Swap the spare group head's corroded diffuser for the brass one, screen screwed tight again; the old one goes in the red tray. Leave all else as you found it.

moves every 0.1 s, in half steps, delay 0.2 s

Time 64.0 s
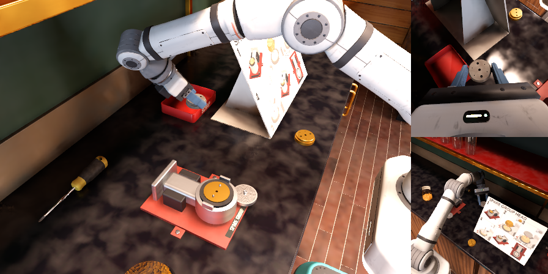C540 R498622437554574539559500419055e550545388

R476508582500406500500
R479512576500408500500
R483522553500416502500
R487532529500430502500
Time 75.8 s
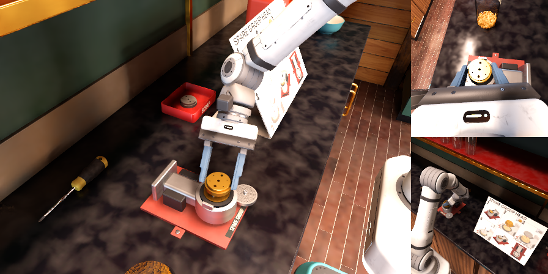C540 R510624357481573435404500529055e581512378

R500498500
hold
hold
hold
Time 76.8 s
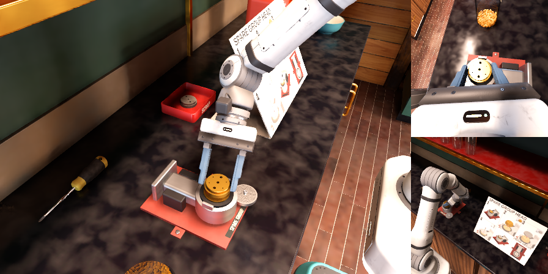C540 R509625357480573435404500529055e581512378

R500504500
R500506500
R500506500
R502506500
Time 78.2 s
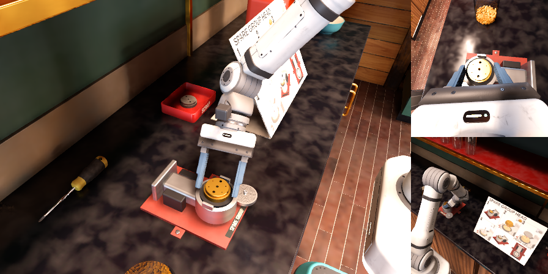C540 R509628357480573435405500530066e578514379

R502474500
R506452503500504500500
R527454513500520500500
R548474525502538500500
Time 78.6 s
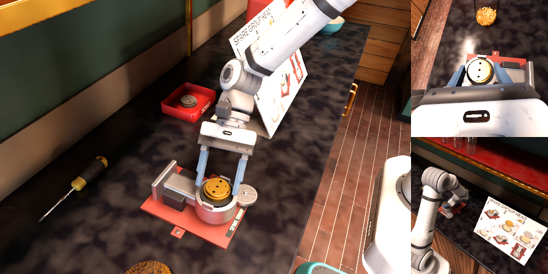C540 R509625358479573435405500531066e580513378

R563492534504554498500
R569504537504558496500
R557528532504546496500
R536548522504532496500
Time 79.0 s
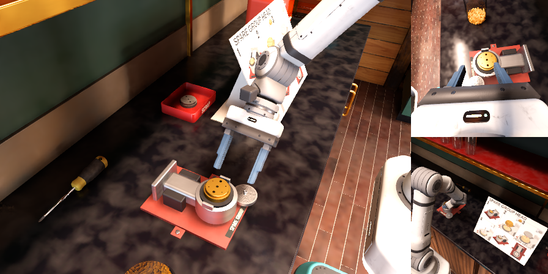C540 R520620363462574445418500557066e595505376

R513556509502516496500
R502550500
R498536500
R498524500
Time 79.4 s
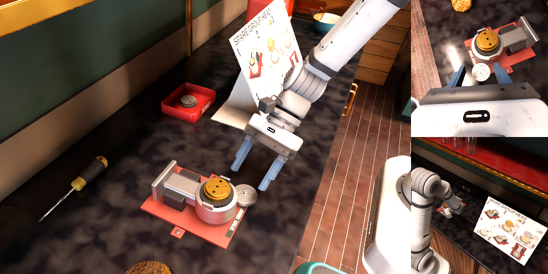C540 R527631366454577455431501572066e596504376

R500512500
R500506498
hold
hold
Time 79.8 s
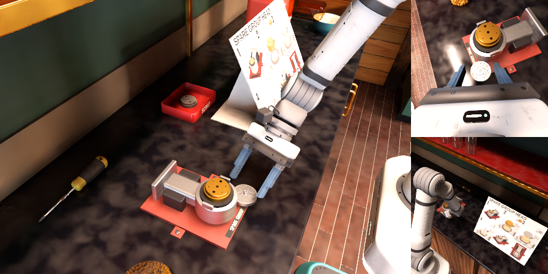C540 R526634366454577455431501572066e592506378

hold
R498520500
R496538498500502502500
R494538497
R498522500
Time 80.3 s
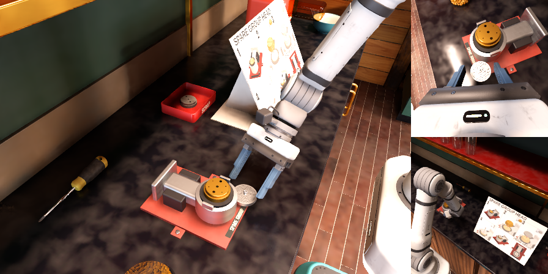C540 R526635366454577455431500572066e591507378

R500510500
R500508500
hold
hold
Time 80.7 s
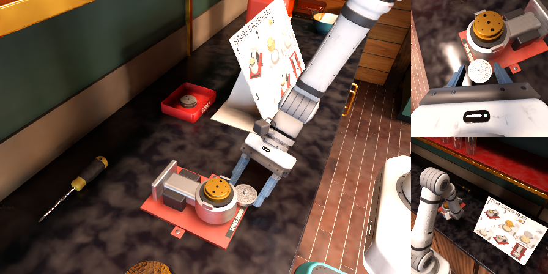C540 R526641366453576455431500573066e585510380

hold
R502498500500500500460
R500500500500500500460
R500500500500500500460
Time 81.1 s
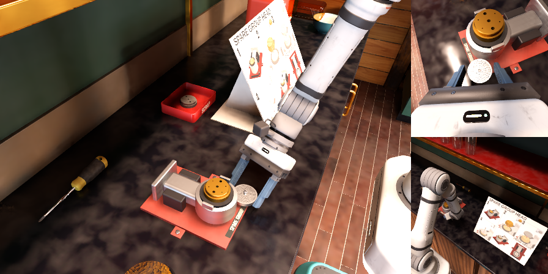C540 R526642366453576456431500573066e585510380

R500500500500500500460
R500500500500500500490
R500500500500500500490
R500500500500500500490
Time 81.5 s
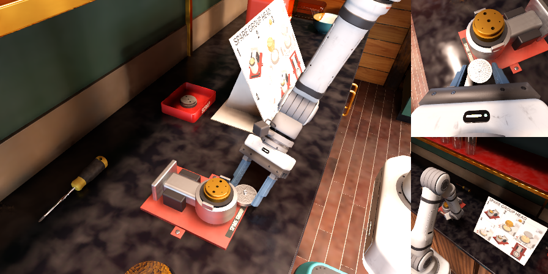C540 R526642366453576455431500573056e585510380

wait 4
R500486500
R502468500
R508446503
R512428503
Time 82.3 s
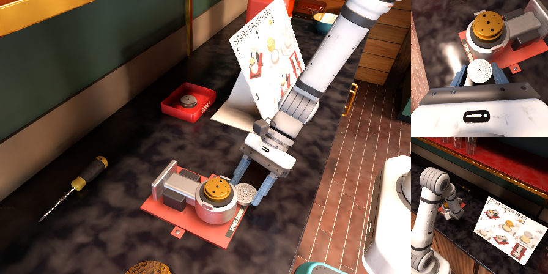C540 R525640366453576455431500573056e586510380

R508412503
R500408498500498498500
R473426485
R444452473
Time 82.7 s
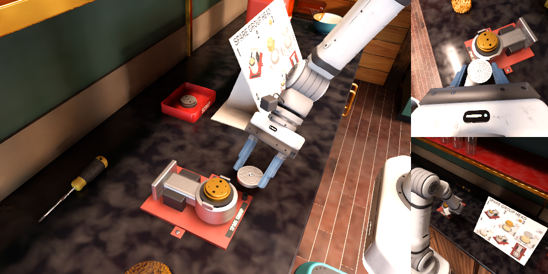C540 R527622366453576456431500573056e604501373

R421478462
R419492462
R444506473
R473516487
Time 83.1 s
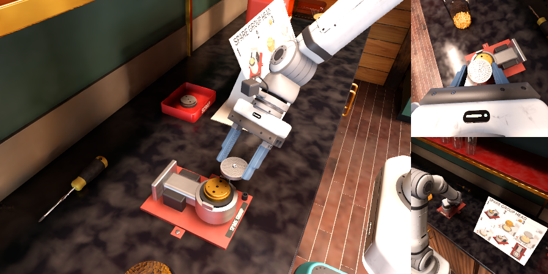C540 R515616361454577455431500572056e603501371

R492516497
R496512500
hold
R498502498
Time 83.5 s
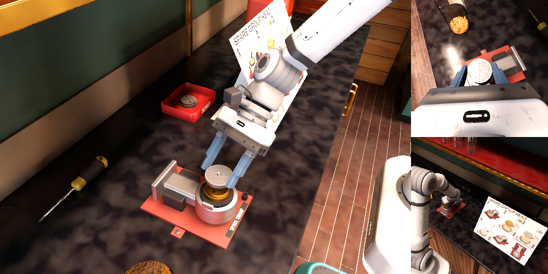C540 R509618358454577455431500572056e597504371

R500500500
hold
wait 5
R500504500
R500508500
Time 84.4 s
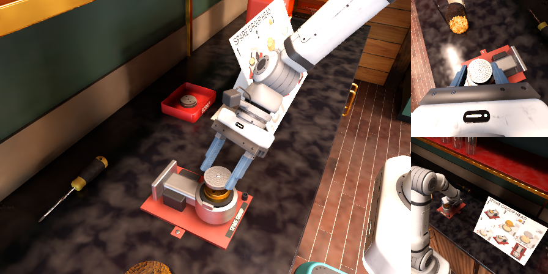C540 R509619358454577455431500572056e596504371

R502508500
R502506498
R500506498
R500508500
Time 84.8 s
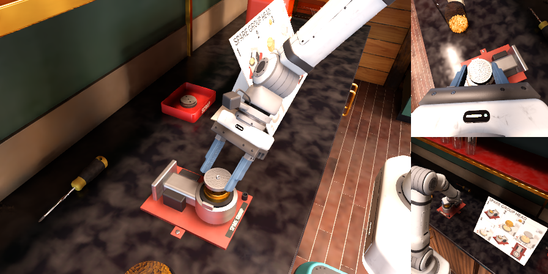C540 R509620358454577455431500572056e595504371

R500512500
R500512500
R500512500
R500510500
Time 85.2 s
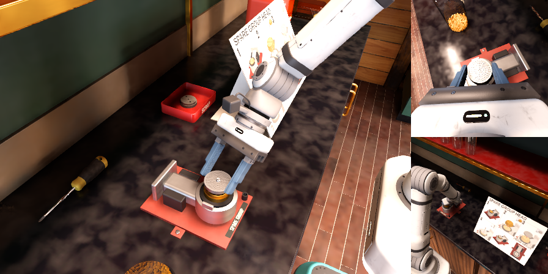C540 R509622358454577455431500572056e593505371

hold
hold
hold
R500504500
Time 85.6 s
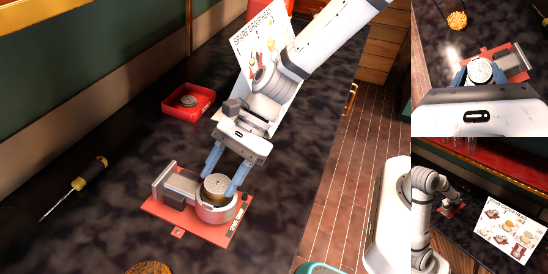C540 R509624358454577455431500572056e592506372

R500508500
R500510500
R500506500
R500504500
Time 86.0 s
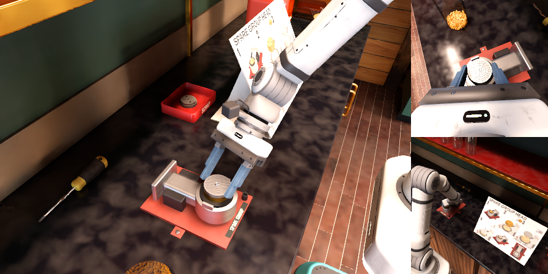C540 R509626358454577455431500572056e590506372

R500502500500500500510
hold
hold
hold
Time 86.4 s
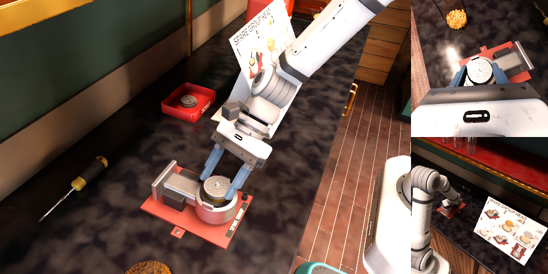C540 R509626358454577455431500572066e590506372

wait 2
R498470504
R485444507500500502500
R444442515495496506500
R400464520491492507500
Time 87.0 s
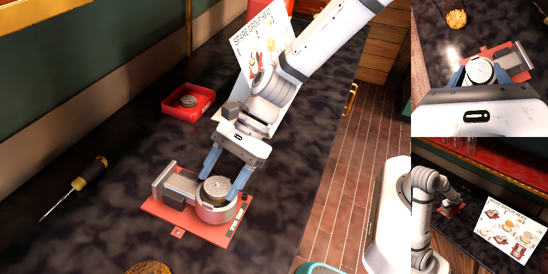C540 R508622358454576455431500572066e594505371

R371480528489490507500
R371484530489490509500
R376484532491490509500
R376492538491490509500
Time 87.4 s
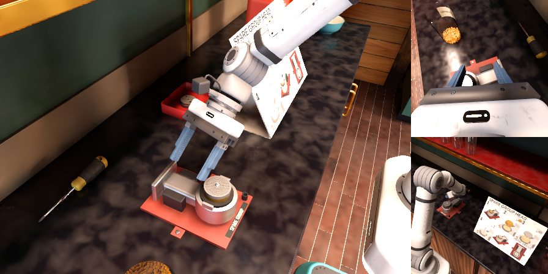C540 R487615363453571448427501568066e580512377

R375500546491488507500
R378508553493486507500
R388516561495484508500
R397528566495484506481
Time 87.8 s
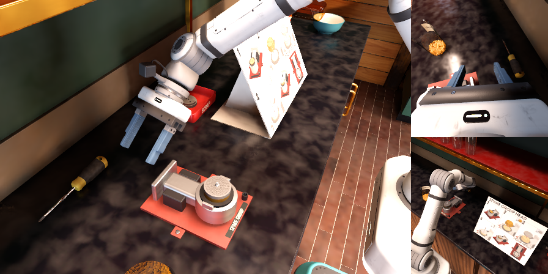C540 R462614372454566440421501562066e562529385

R412544574498486502500
R430556576500488500500
R457558554502492500500
R481554526502494502500
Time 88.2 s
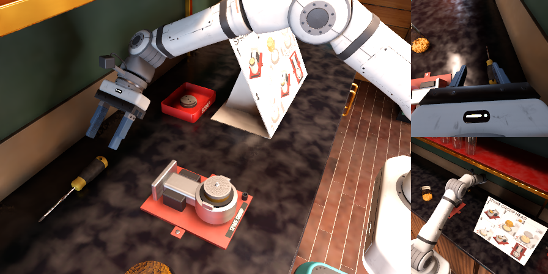C540 R442621387460564434415501552051e546557396

R495536506
R500524502
R500514502500500500500
R500508500
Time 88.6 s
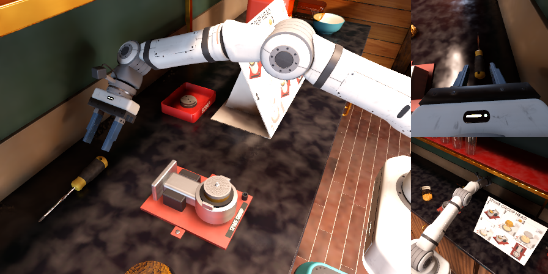C540 R438630392462564433413500549047e543568398

hold
hold
hold
hold
R497520488
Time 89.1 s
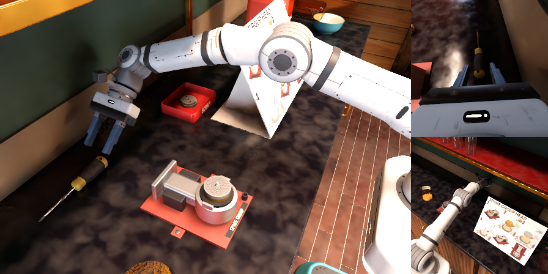C540 R438632392463564433413500549047e543569398

R492542475
R489554471500502500500
R490548475
R495534487
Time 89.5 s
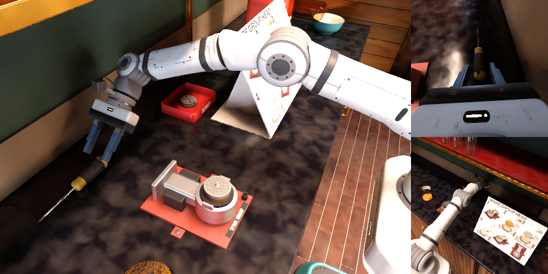C540 R436638389462564433413500549047e542571397

R500522496
R500512500
R500506500
hold
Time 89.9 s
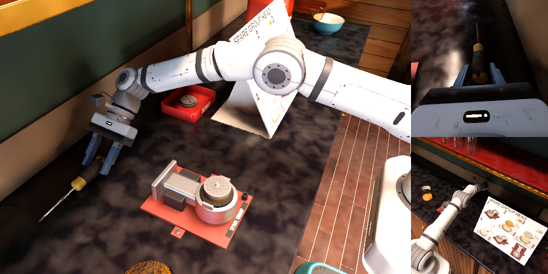C540 R435644387462564433413500549047e540575396

hold
R502498500500500500460
R502498500500500500460
R500500500500500500460
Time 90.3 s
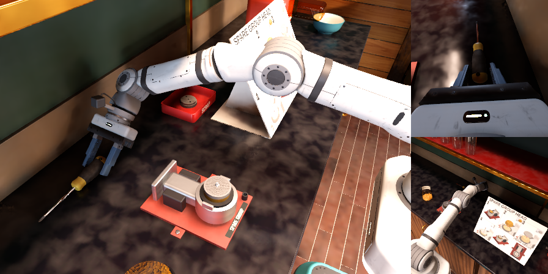C540 R435645387462564433413500549047e540576396

R500500500500500500465
hold
hold
hold
hold
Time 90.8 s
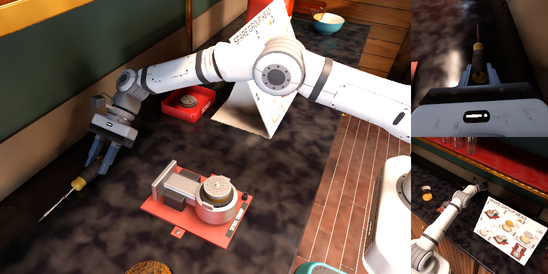C540 R435645387462564433413500549033e540575396

R491468505514490505500
R485438507525474516500
R488438501532452541500
R499462492532434561500
R506468480531424569500
